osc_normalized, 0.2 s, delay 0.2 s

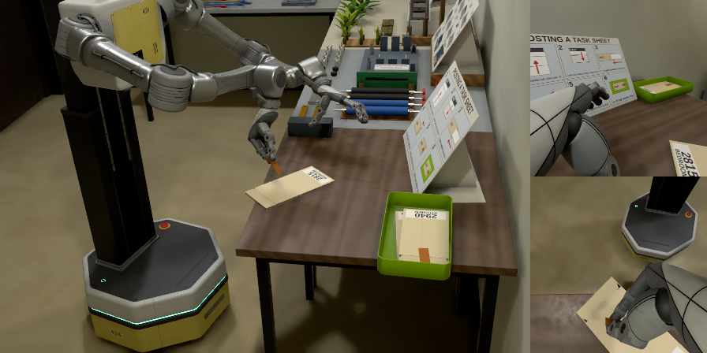R 620 -101 111, 59 -45 -67, -74 4 -67, 0, tips 17 40 134, 19 53 134, 7 48 71, -11 45 62. L 709 167 105, 17 -62 -77, -98 -1 -21, 104, tips 6 39 115, 25 -142 112, 7 -142 112, -11 -143 108. Base. Camera 1454 -1547 1000, -44 75 -49, 88 47 -7

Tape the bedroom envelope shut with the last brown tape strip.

[0.003, -0.031, -0.019, -0.002, 0.000, 0.328, 1.00, 0.000, 0.000, 0.000, 0.000, 0.000, 0.000, 0.000, 0.000, 0.000, 0.000, 0.000, 0.000, 0.000, 0.000, 0.000, 0.000, 0.000, 0.000, -1.00, 0.000, 0.000, 0.000, 0.000, 0.000, 0.000, 0.000, 0.000, 0.000, 0.000, 0.000, 0.000, 0.000, 0.000, 0.000]
